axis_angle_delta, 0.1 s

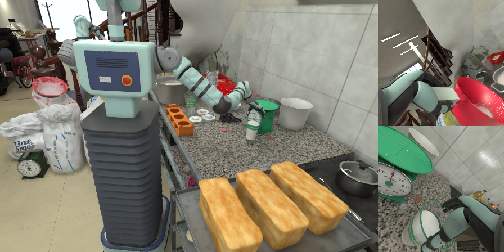R 212 -710 178, 0 1 -100, -5 -100 -1, 81, tips 12 -8 104, 18 89 104, 3 85 106. L 540 304 549, 47 -19 -86, -88 -6 -47, 27, tips 13 -18 105, 18 -57 105, 4 -58 105. Base. Camera -989 -380 731, 88 5 -47, 7 -100 3

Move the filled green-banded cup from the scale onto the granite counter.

right position: -0.3 0.2 -1.2; rotation: 0.05 0.02 -1.00 0.7; gripper: 6.7; thumb: 0.0 1.6 0.3; index: 0.0 -1.2 0.3; middle: 0.0 -0.7 0.0
left position: 0.0 0.0 0.0; rotation: -0.87 -0.49 0.05 0.2; gripper: 1.2; thumb: 0.2 -1.9 -0.5; index: -0.1 1.3 -0.4; middle: 0.0 0.5 -0.1
base: 0.0 0.0 0.0
